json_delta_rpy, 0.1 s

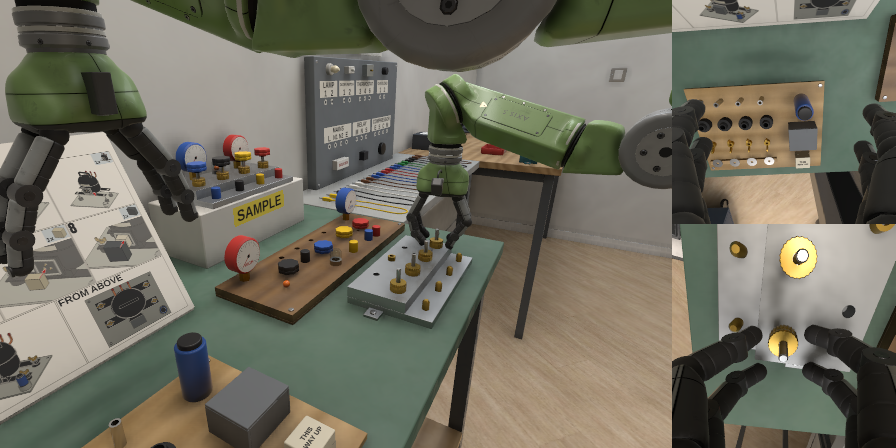R 410 -216 30, 0 0 -100, 96 27 0, 34, tips 19 -25 146, 18 25 146, -18 24 146, -18 -24 146. L 529 323 193, 0 0 -100, 0 -100 0, 126, tips 18 74 147, 18 -74 147, -18 -74 147, -18 74 147. Base. Camera 156 473 323, 55 -76 -35, -81 -59 0

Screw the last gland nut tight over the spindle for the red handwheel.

{"right": {"position": {"x": 0.1, "y": 3.1, "z": -0.9}, "rotation": {"roll": -0.1, "pitch": 0.1, "yaw": 12.1}}}
